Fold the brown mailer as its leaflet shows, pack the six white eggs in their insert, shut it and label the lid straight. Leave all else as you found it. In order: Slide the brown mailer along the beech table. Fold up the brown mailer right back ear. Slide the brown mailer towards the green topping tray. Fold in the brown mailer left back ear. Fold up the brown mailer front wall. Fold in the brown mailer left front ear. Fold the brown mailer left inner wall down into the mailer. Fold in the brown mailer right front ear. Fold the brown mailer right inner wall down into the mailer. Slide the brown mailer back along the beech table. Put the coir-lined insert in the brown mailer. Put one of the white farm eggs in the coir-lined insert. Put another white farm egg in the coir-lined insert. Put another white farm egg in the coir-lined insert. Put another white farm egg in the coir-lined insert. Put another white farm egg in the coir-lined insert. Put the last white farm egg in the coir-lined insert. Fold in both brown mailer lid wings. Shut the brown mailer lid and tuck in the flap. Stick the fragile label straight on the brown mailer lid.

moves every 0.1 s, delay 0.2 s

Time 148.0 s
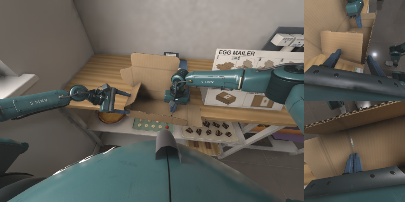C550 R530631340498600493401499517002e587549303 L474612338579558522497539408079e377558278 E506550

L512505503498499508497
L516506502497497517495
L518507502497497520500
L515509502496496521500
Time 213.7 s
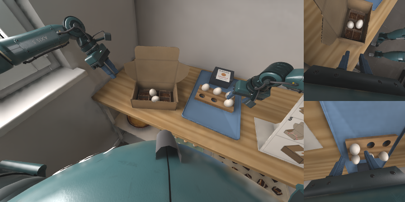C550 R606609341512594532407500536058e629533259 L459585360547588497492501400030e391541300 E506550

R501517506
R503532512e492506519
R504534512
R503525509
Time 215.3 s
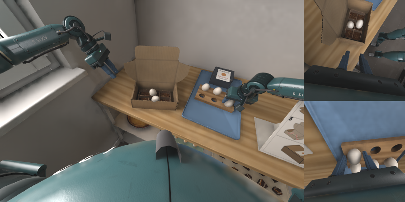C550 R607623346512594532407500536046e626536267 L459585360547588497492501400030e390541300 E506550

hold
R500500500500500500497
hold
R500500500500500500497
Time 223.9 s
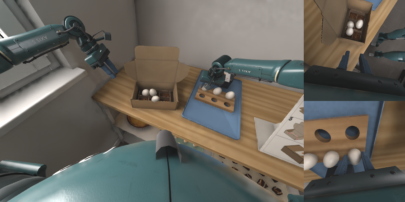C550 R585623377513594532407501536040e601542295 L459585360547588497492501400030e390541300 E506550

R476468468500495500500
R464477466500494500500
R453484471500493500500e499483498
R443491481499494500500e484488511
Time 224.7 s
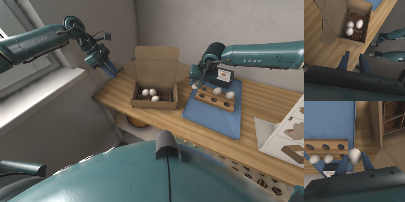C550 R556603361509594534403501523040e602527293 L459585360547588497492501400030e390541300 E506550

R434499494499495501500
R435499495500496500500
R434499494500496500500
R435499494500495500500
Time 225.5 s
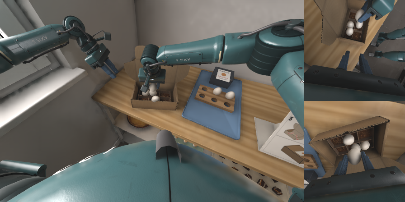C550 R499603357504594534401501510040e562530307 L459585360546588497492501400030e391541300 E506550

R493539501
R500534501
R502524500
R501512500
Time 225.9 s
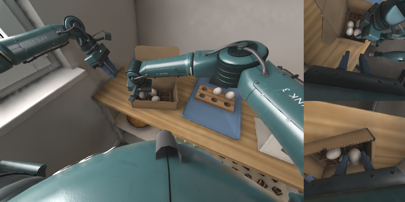C550 R488618356504594534400501508040e550540308 L459585360546588497492501400030e391541300 E506550

R500504500
hold
hold
R500500500
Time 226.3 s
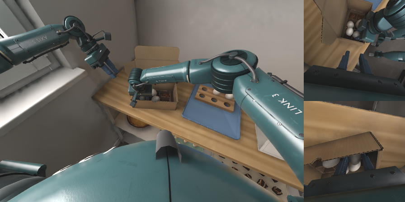C550 R488624356503594534400501508040e549544308 L459585360547588497492501400030e390541300 E506550

hold
hold
hold
R500500500500500500510
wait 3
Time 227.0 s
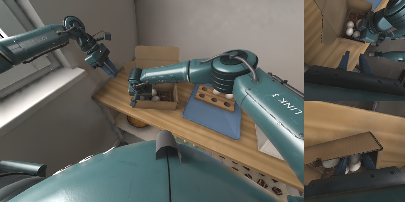C550 R488624356503594534400501508048e549544308 L459585360547588497492501400030e391541300 E506550

R501493500
R504476500500501500500
R513463500501503500508
R530463500500505500500
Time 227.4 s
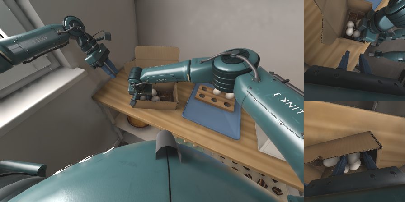C550 R488621356503594534400501508050e549543308 L459585360547588497492501400030e391541299 E506550

R545472502500506500500
R556486504500505500500
R563495505500504500500
R565499505499504500500
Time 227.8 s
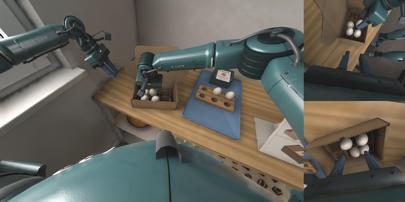C550 R503607357506594535401500515058e562533308 L459585360547588497492501400030e390541300 E506550

R565499505499504500500
R564499505500504500500
R564499505500504500500
R565499505500504499500
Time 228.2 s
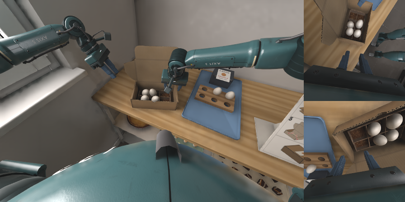C550 R531606359507594534402500521058e584530303 L459585360547588497492501400030e390541299 E506550

R565498505500504499500e535497478
R564498505500504500500e532497477
R564499505500504500500
R564501505500504500500
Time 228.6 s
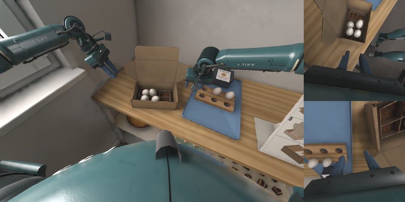C550 R559606361509594534404500527058e602529293 L459585360547588497492501400030e390541299 E506550

R564503506500504500500
R564508506500505500500
R553510505500504500500
R528506503500502499500
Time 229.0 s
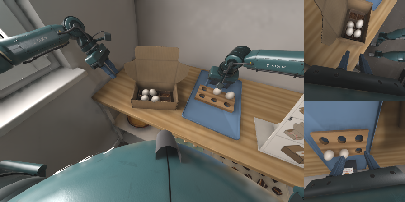C550 R587607363511594533405500533058e614531283 L459585360547588497492501400030e390541300 E506550

R507502501500501499500
R499500500
hold
R501506503
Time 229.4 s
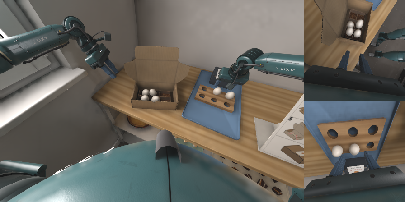C550 R598609364513594532407500536058e617533280 L459585360547588497492501400030e391541300 E506550

R503521508
R504532511
R504531511
R503522508
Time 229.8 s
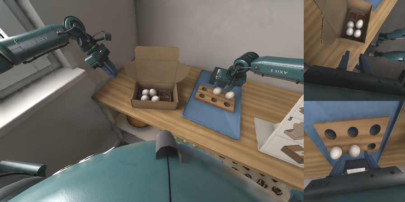C550 R599615366513594532407500536058e616536282 L459585360547588497492501400030e391541300 E506550

R501510503
hold
R500500500
R500500500500500500497
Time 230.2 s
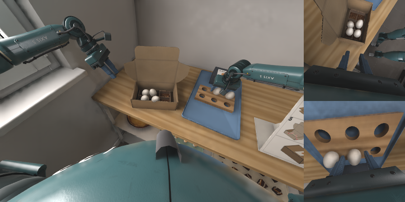C550 R600623369513594532407500536058e613541285 L459585360547588497492501400030e390541300 E506550

R500500500
R500500500500500500497
hold
R500500500500500500497
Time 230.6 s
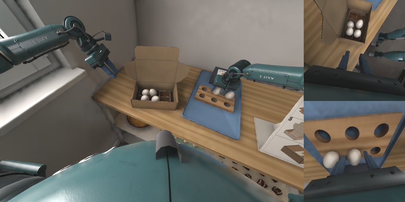C550 R600623369513594532407500536052e613541285 L459585360547588497492501400030e390541300 E506550

hold
R500500500500500500497
hold
R500500500500500500497
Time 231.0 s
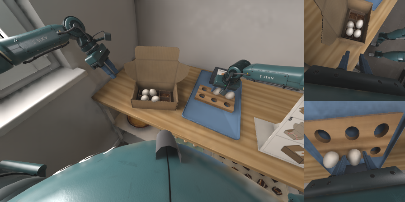C550 R600623369513594532407500536046e613541285 L459585360547588497492501400030e390541300 E506550

hold
R500500500500500500497
hold
R500499500500500500497
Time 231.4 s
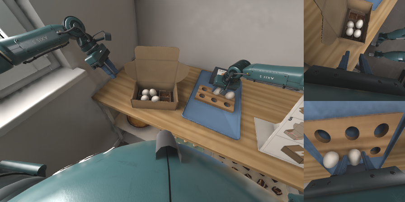C550 R600623369513594532407500536040e613541285 L459585360547588497492501400030e390541300 E506550

hold
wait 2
R500482500e502488498 Le500500501
R496466499
R482462493500497500500
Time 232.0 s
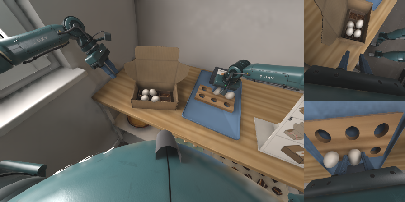C550 R600622368513594532407500536040e613541285 L459585360547588497492501400030e390541299 E506550

R467468487500495500500
R455476486500494500500
R447482488499493500500
R442490494499493500500
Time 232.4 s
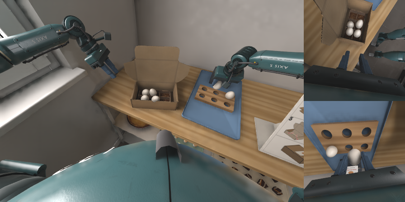C550 R590607365511594533405500531040e615532282 L459585360547588497491501400030e390541300 E506550

R439496500500494500500e474493523
R438499503500494500500e469494525
R438499503500494500500e466497525
R438499503500495500500e464499523
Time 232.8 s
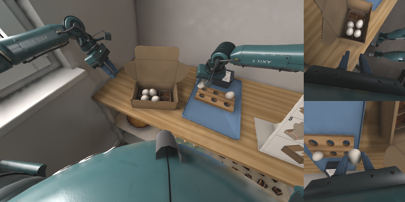C550 R564603363508594534402501521040e608529289 L459585360546588497492501400030e390541300 E506550

R439499503500495501500
R439500503500494501500
R442503503500494500500
R454517502500496500500
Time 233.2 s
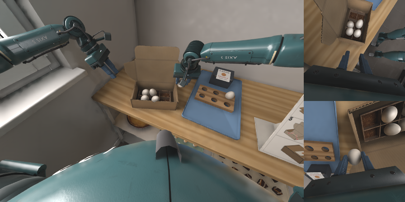C550 R538603365505594534401500513040e592528299 L459585360546588497492501400030e391541300 E506550

R469531501
R485538501
R496536501
R500530500
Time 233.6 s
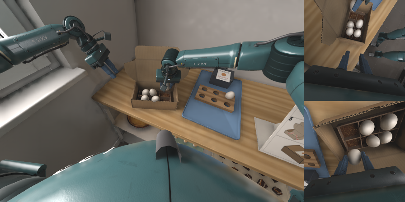C550 R520612366503594534400501509040e576533305 L459585360546588497492501400030e391541300 E506550

R500522500
R500511500
hold
hold
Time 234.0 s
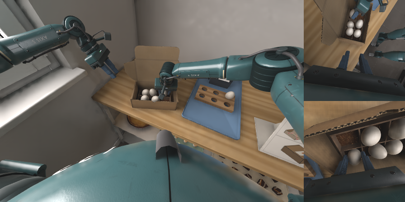C550 R519624366503594534400500509040e573541306 L459585360547588497492501400030e390541300 E506550

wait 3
R501501500
hold
hold
R500501500500500500510
hold
hold
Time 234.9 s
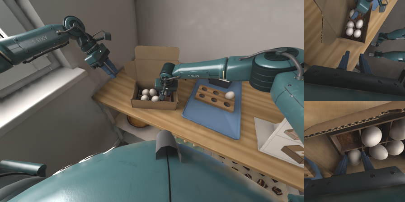C550 R520624366503594534400500509040e573542307 L459585360547588497492501400030e391541300 E506550

hold
R501489500
R504470499500501500500
R516460499500503500508
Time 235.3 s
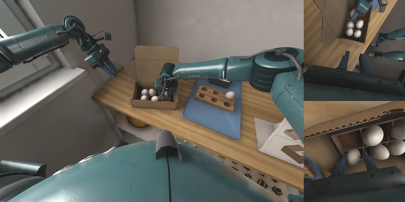C550 R520624366503594534400500509049e573542306 L459585360547588497492501400030e390541300 E506550

R532463497500505500500
R547475495500506500500e536478486
R557488494500506500500
R562497494500505500500
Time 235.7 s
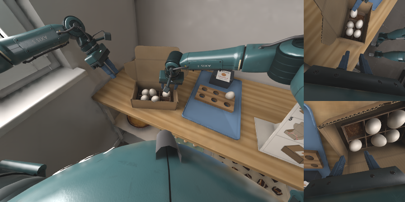C550 R527610365505594534401500513058e581533304 L459585360547588497492501400030e391541300 E506550

R563499493499505500500
R564498493499505500500
R564498493500505500500
R563499493500504499500
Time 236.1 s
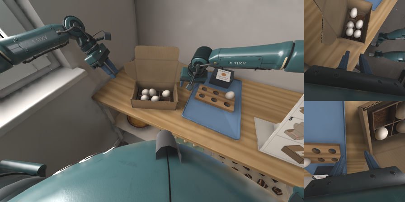C550 R553606362507594534402500521058e600529295 L459585360547588497492501400030e390541300 E506550

R563499493500504499500
R564499493500505500500e526500471
R564500493500505500500
R563503494500505500500
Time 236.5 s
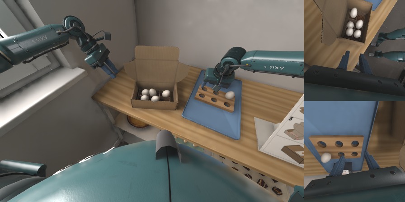C550 R581606359510594533404500527058e615530282 L459585360547588497492501400030e390541300 E506550

R562510495500505500500
R548510496500504499500
R523506498
hold
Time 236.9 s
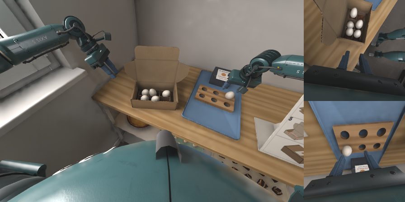C550 R608608356511594533406500534058e624532270 L459585360547588497492501400030e390541300 E506550

hold
R500500500
R501509503
R501524509
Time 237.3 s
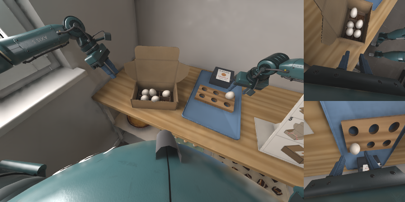C550 R614609355513594532407501536058e625533269 L459585360547588497492501400030e391541299 E506550

R502533511
R503530510
R502519507e493507510
R501508503e496501506
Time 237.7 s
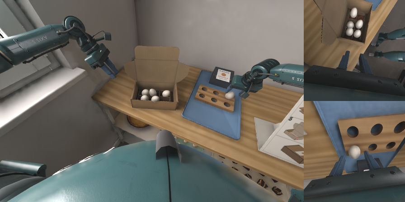C550 R614618358513594532407501536058e622537273 L459585360547588497492501400030e390541299 E506550

hold
hold
R500500500500500500497
hold
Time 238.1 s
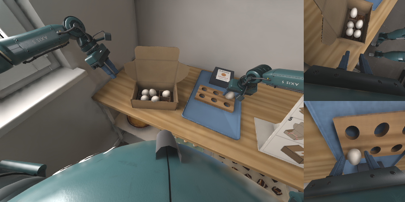C550 R615623360513594532407501536058e620539276 L459585360547588497492501400030e391541300 E506550

hold
R500500500500500500497
hold
R500500500500500500497
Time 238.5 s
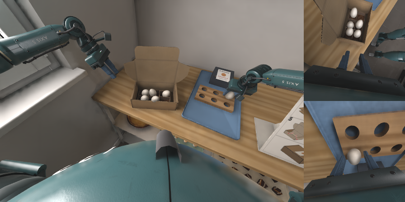C550 R615623360513594532407501536052e620539276 L459585360547588497492501400030e390541300 E506550

hold
R500500500500500500497
hold
R500500500500500500497
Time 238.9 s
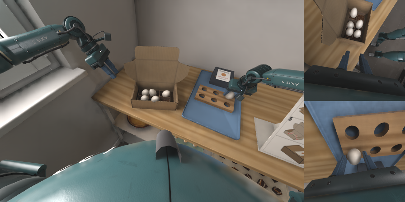C550 R615623360513594532407501536046e620539276 L459585360547588497492501400030e390541300 E506550

hold
R500500500500500500497
hold
R500500500500500500497
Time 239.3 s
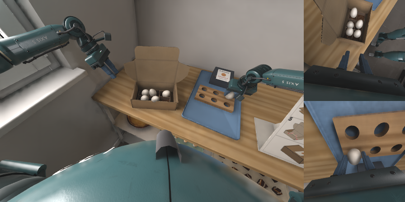C550 R615623360513594532407501536040e620539276 L459585360547588497492501400030e390541300 E506550

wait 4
R499482500
R496464500
R481460501500497501500
R464466501500494501500
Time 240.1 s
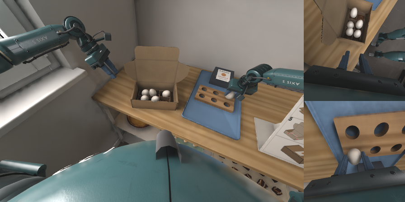C550 R615620360513594532407501536040e621538275 L459585360546588497492501400030e390541299 E506550

R451475500500493500500
R443483498499494499500e489487512
R439492496499494500500e485489517
R438497495500495500500e483492519
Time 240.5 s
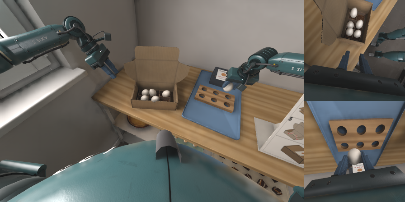C550 R601606360510594533404500529040e621532275 L459585360547588497492501400030e390541300 E506550

R438499494500496500500e480494521
R438499494500495500500e476494523
R437499494500495500500
R437499494500495500500
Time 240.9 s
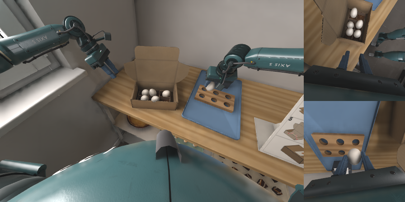C550 R575603359508594534402501522040e613527283 L459585360547588497492501400030e390541300 E506550

R438500493500496501500
R438499493500496501500
R439500494500495500500
R441503495500495500500e459500520
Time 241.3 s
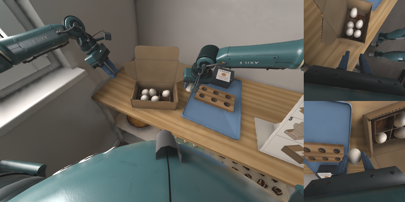C550 R547603356506594534401501515040e600526294 L459585360546588497492501400030e390541300 E506550

R454517496
R469531498500498501500
R484539500
R495537501500500500500
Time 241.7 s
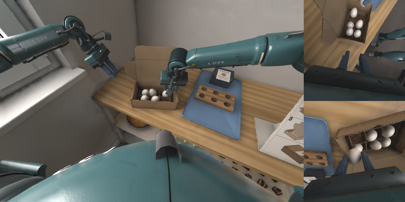C550 R523605354504594534400501509040e584527303 L459585360547588497492501400030e391541300 E506550

R500530500
R500521500
R500511500
hold
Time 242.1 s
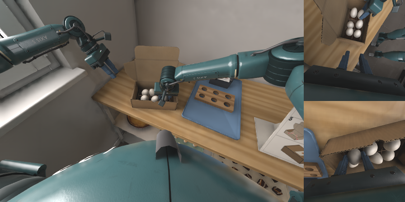C550 R519621354504594534400501508040e578537305 L459585360546588497492501400030e390541299 E506550

hold
R501501500500500500510
hold
hold
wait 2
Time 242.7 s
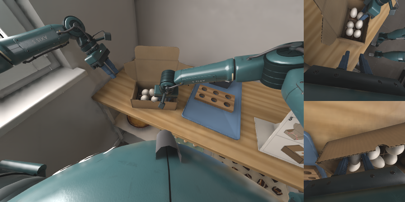C550 R518624354503594535400500508040e577538306 L459585360547588497492501400030e390541300 E506550

hold
R501491500
R503473500
R509461500499502501497
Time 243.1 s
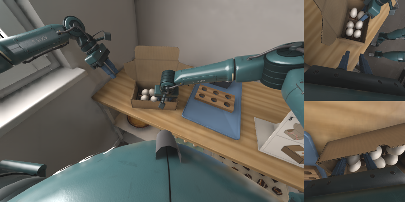C550 R519624354503594534400500508050e577538306 L459585360547588497492501400030e390541300 E506550

R517459499498505502500
R523463500495511506497
R525469501491520510500
R525474502489526512497
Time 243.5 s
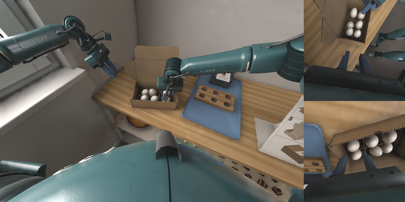C550 R523610354503594533401499512047e583530303 L459585360547588497492501400030e391541300 E506550

R525474503488528513500e520493489
R525474503488528513497 L501497505
R526473503488528513500 L503491514499500500500
R524474506488528513497 L505486520
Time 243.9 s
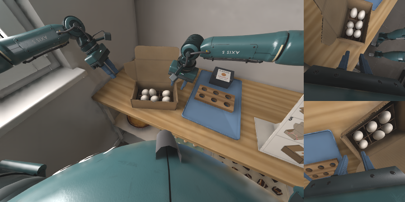C550 R534597354496598519412487546041e593527298 L459585360547588497492501400030e390541299 E506550

R521475510488528513500 L505485522499500500500
R516475515488528513497 L504486522
R511474520488528513500 L504486523
R509474523489528513500 L504486523499500500500
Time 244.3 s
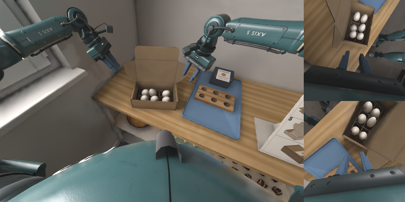C550 R544586357481598506443484581035e600526294 L460580368547588496491500400030e397539305 E506550

R509474525489528513500 L504485523
R509477528489526512500 L505485523
R508483531491521510500 L505486523500500500500
R505490525494514507497 L503490517
